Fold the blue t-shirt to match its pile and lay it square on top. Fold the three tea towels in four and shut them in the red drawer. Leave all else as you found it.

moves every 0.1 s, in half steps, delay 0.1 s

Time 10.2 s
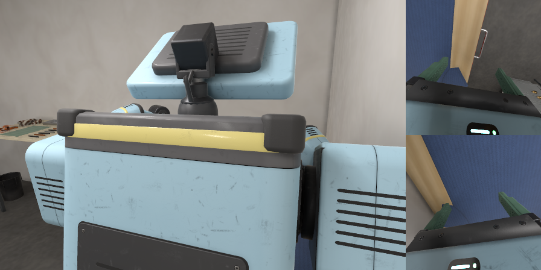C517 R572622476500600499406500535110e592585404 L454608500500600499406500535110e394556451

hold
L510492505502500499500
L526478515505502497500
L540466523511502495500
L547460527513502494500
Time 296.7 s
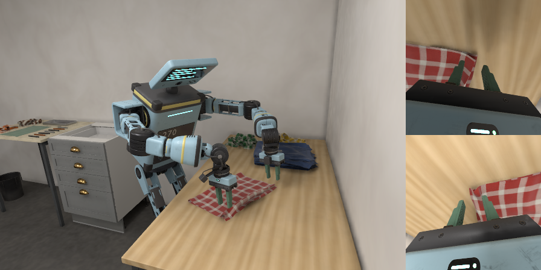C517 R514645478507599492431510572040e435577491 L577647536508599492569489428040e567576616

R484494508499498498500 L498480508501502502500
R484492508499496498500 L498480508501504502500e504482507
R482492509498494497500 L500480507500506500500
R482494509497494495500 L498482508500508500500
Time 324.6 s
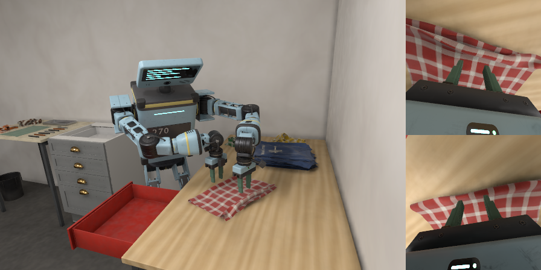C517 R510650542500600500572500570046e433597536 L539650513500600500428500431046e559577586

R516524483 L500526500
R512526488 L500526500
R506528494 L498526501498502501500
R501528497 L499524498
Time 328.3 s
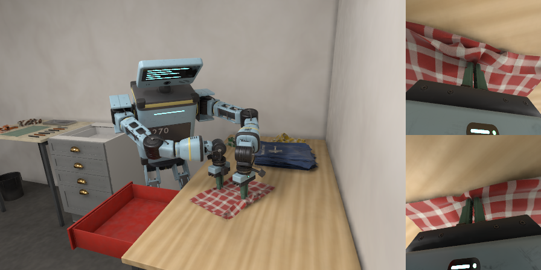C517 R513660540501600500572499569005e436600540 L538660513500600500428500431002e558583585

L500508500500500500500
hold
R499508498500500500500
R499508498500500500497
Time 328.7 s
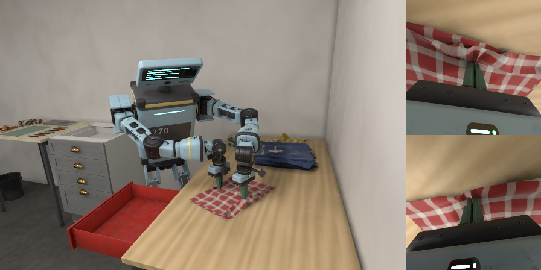C517 R513660539500600500572500569002e436600541 L538660513500600500428500431002e558583585

hold
hold
hold
R497506499
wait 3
R499508498
hold
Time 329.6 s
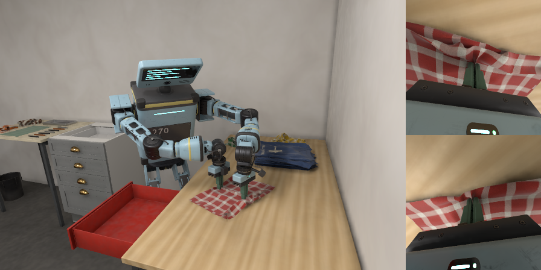C517 R513660539500600500572500569002e436600541 L538660513500600500428500431002e558583585

hold
R499506498501500502540 L500506500500500500540
R499506498501500502540 L500506500500500500540
R499506498500500500536 L503506501500500500537
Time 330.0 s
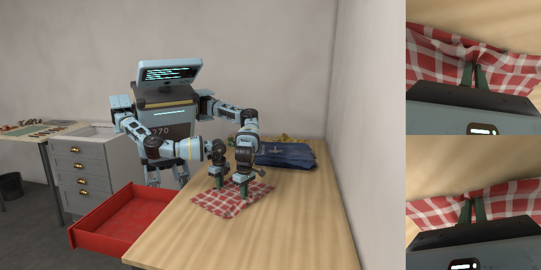C517 R513660539500600500572500569017e436600541 L538660513500600500428500431016e558583585

L503506501
hold
hold
hold
L501508502
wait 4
R499492503 L504488502
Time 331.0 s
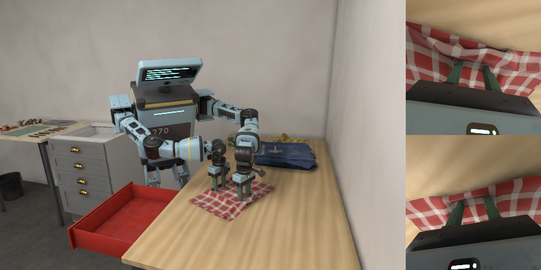C517 R513660539500600500572500569045e436600540 L538660513500600499428500431045e558583585

R499480503 L504470502503500501500
R501474502 L502462499
R499478503 L502472499
R498486504 L509484495
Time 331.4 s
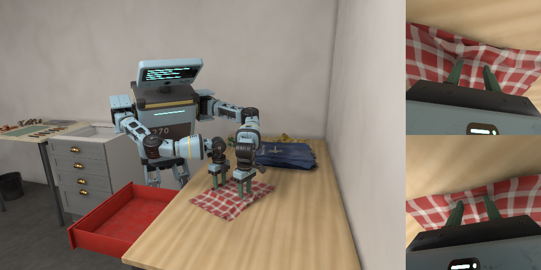C517 R513656539500600500572500569046e436599540 L539655513500600501428500431046e559580586

R496494505 L514494489
R490498511 L521498478
R486500516 L526500473
R489502509 L516500481
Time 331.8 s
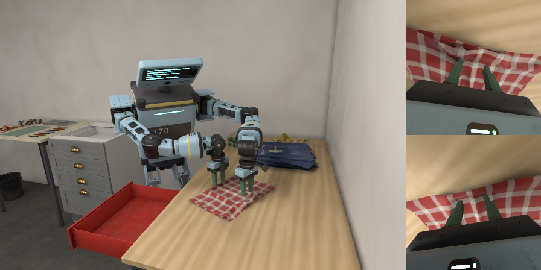C517 R511654541500600500572500569046e434599538 L543652510500600501428500431046e556580583

hold
hold
R501500502
hold
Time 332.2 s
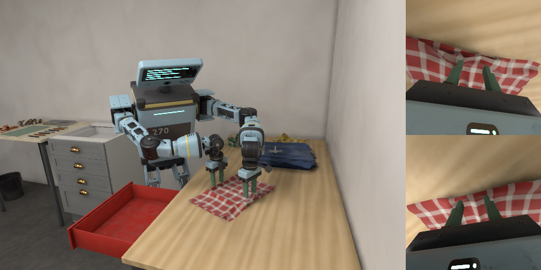C517 R510654542500600500572500569046e433600538 L544652508500600501428500431046e556580583

hold
hold
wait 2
R497504502 L506502491
R495510503 L514506484499498498500
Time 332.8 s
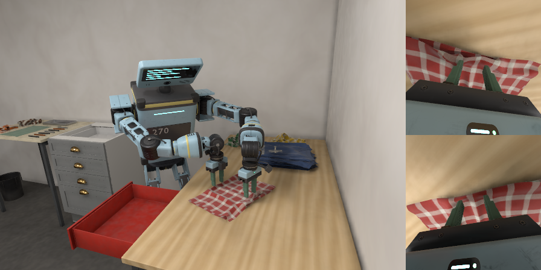C517 R510654542500600500572500569046e433600538 L544652508500600501428500431046e556580583

R496512500 L512510488
R498512501 L504514495
R501514502 L502520499
R500516500 L500526500
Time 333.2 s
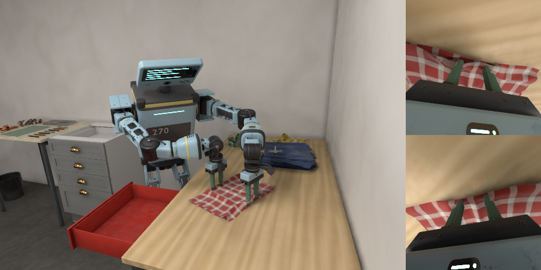C517 R509657543500600500572500569046e432601538 L546656506500600500428500430046e553583581

R500510500 L500518500
hold
hold
hold
R500502500 L500504500
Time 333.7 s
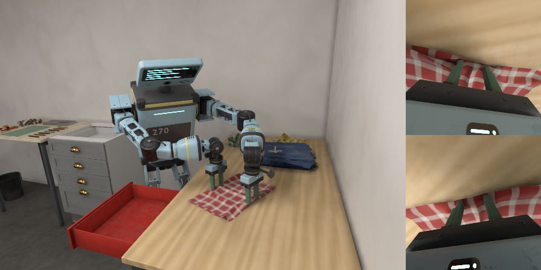C517 R509658543500600500572500569046e432602538 L546658506500600500428500430046e553584581

R500506500 L502506499
R500508500 L500506500
R500508500 L500506500
R500508500
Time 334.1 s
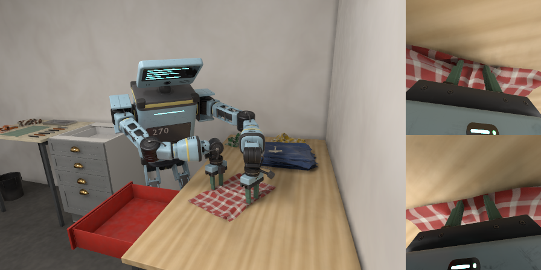C517 R509660543500600500572500569046e432602539 L546659506500600500428500430046e552584581

R500508500 L500504500
hold
hold
hold
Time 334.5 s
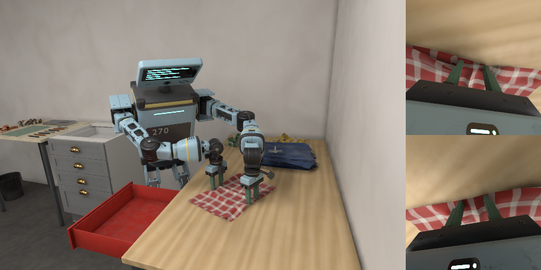C517 R509660543500600500572500569046e432603539 L546659506501600500428500430046e552585581

hold
L500504500
L500506500
L500506500
hold
L500508500
hold
L500506500
hold
R500508500500500500491 L500508500500500500491
hold
R500506500
R499506498501500502491 L500508500501500502491
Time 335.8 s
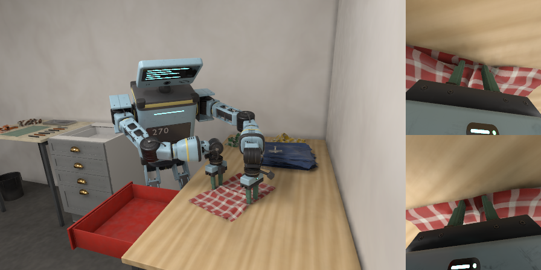C517 R510660543501600500572500569038e432603539 L546659506500600500428500430037e552585581

R499508498
R499508498500500500491 L500508500500500500491
hold
R499508498501500502491 L500508500500500500491
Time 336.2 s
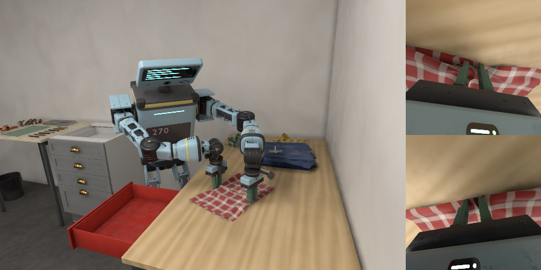C517 R510660543501600500572500569021e432603539 L546659506500600500428500430021e552585581

hold
R500508500500500500494 L500510500500502500494
hold
L502510499500500500496
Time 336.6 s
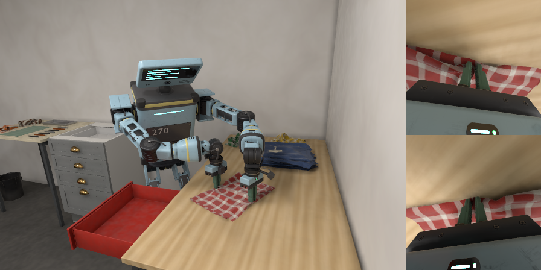C517 R509660542501600500572500569010e432603539 L546659506500600500428500431011e552585581

L502508499
R500508500501500502496 L502508499500500500496
hold
hold
R500508500500502500496
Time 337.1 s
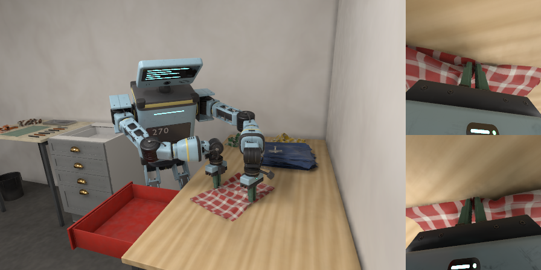C517 R509660543500600500572500569009e433603539 L546659506500600500428500431009e552585581

hold
R500508500501500502500
hold
hold
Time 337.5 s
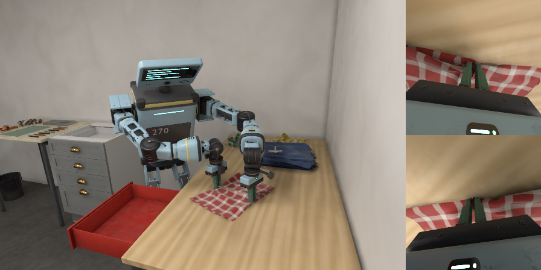C517 R510660543500600499572500569008e433603539 L546659506500600500428500431009e552585581

hold
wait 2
R498492501 L502492499
R498474501 L502474499
R499464498 L502462499
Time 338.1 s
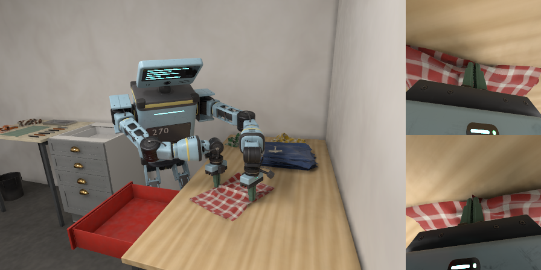C517 R509657543500600500572500569002e432602538 L546657506500600500428500431003e553583581

R500460500 L500460500
R500460500502500499500 L500462500
R500460500 L500460500
R500462500 L500462500
